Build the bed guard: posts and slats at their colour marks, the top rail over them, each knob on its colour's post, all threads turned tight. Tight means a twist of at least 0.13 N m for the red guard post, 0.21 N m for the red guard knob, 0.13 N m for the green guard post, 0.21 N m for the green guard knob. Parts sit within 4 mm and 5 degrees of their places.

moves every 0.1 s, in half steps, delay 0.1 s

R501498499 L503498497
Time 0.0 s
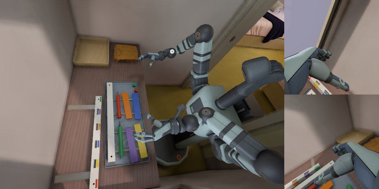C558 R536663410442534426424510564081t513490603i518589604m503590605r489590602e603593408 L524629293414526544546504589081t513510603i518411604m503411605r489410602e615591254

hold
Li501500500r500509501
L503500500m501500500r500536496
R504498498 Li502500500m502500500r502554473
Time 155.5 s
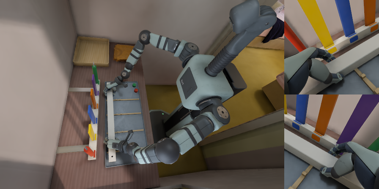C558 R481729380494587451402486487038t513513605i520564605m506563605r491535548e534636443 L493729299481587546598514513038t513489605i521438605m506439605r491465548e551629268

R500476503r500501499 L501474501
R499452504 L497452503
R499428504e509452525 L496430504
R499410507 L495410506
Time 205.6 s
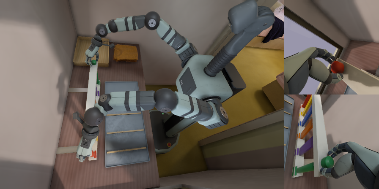C558 R453670403499600499444499417041t512513604i520566606m505567605r492534555e536603431 L469670274500600501519499598041t512488604i520434605m505434605r492467555e543608310

R506500503500460500500 L506502508500462500500
L511498500499484499500
hold
hold
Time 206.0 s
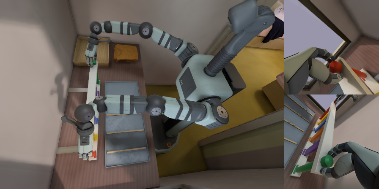C558 R453670404499600498471498404041t512513604i520566606m505567605r492534555e531617431 L468670275500600501490499600041t512488604i520434605m505434605r492467555e540624312

hold
hold
Rt500503500i500496500m500497500 Lt500497500i500503500m500503500
Rt500505500i500494500m500495500 Lt500495500i500505500m500505500
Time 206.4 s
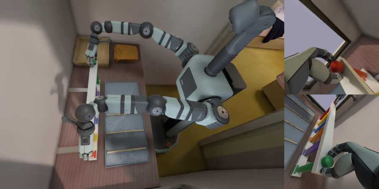C558 R454670404500600498470498405041t512513604i520566606m505567605r492534555e532617431 L469670275500600501491499600041t512488604i520434605m505434605r492467555e540624312

Ri500494500m500495500 Lm500505500
Rt500504500i500493500m501495500 L507498498t500496500i500505500m500505500
Rt500504500i500493500m501495500 Lt500496500i500504500m500505500
Rt500504500i500493500m500495500 Li500504500m500505500
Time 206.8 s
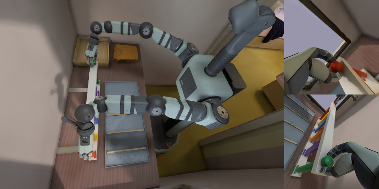C558 R454670404500600498470498405031t512517604i520559606m505561605r492534555e531617431 L469670275500600501491499600031t512483604i520439605m505439605r492467555e540624312

Rt500499500i499499499m500494500 Lt500502500i500504500m500505500
Rt501503499i499496498m500498499 Li499505500m500501500
Rt501512498i499492498m500496498r500500498 Lt501494500i499501500m500502499
Rt501516496i499491498m500495497 Lt502484497i499503499m500505498r500499498
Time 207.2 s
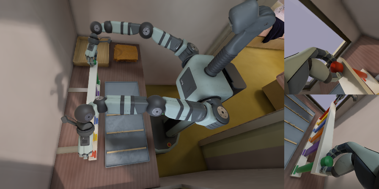C558 R454670403500600498470498405027t512517605i520557605m505557606r492534555e531617431 L469670275500600501490499600029t512484604i520443605m505443606r492467555e540624312

Rr500500497 Lt502479495i499508497m500509496r500500497
R507498498i498491498m500494498 Li499509497m500510496
Rr500500498 Lt501481495i499511497m500511496r500500498
Rr500500498 Lr500500498
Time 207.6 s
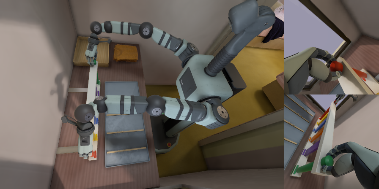C558 R453670403500600498470498405025t512520604i520556606m506557605r492534552e531617431 L469670275500600501490499600024t513480604i520444605m505444605r492466552e540624312

Lr500500498
Rr500500498 Lr500500498
R506498497500508500500 L506496500501508501500
R506498497500528500500r500501498 L506496497501530501500r500499498
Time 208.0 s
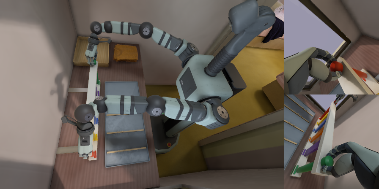C558 R454670403500600498470498405025t512519604i520556606m506557605r492534550e532617431 L469670275500600501490499600024t512481604i520444605m506444605r492466550e540624312

R506498497500550500500 L507498495500548500500
R507498498503562500500 L510498495499560499500
R507498498503566500500t503515497r500501498 L508498497500564500500
R506496497501568501500i499491497m499494498 L507498498500568500500i498509498r500499499
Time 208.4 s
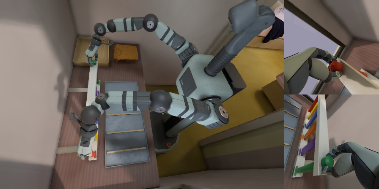C558 R454670403500600498443498418025t511519604i520555606m506557605r492535549e536603431 L469670275500600501520499598024t512481604i520445605m506445605r492465548e543610310

R504498498500580500500t504516496i499490497 L506498497500580500500
R504498498500600500500t504519496m499493498 L504498498500602500500e549438406
R504498498501614499500t504520494i498489496m500492497r500501500 L504498498501616501500
R506498497501620499500 L504498498503620500500
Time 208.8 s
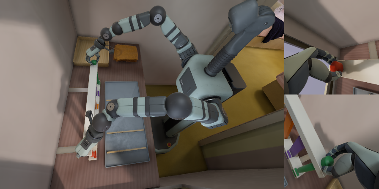C558 R454670403500600498407499464024t511519604i520555606m505557605r492536547e541590425 L469669275501600500572500570024t513481604i520444605m505445605r492464547e552592294

R504498498501622499500i498488496 L504498498503620500500
R501498499501622501500 L503498500501620499500
R500498500501614501500 L504498498500614500500
R503500503500604500500e471598399 L504498498500604500500
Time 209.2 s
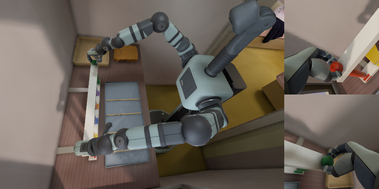C558 R454670403500600499407500537024t511520604i520556605m505557605r492537547e540590406 L469669275500600501600500502024t513481604i520445605m505445605r492464547e559591277

R507500504499596499500e472620406 L506498500500596500500
R507498501499582499500t503516496i498489497m500494498e475634436 L507498501499582499500
R506498500499566501500t502515496 L507498498499568499500
R507498498500538500500t502514497i498490498m500495499 L510498498499542499500
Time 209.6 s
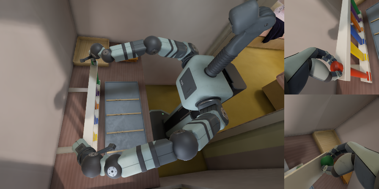C558 R454671404500600499463501593024t512520604i521556605m505556605r492537547e535611388 L468669275499600501571501430024t513481604i520444605m505445605r492464547e554606270

R510498498t503516496i498490497m500494498
R511498500500502500500t504517496i498488497m500492498
Rt505519495i498487496m499491497
hold
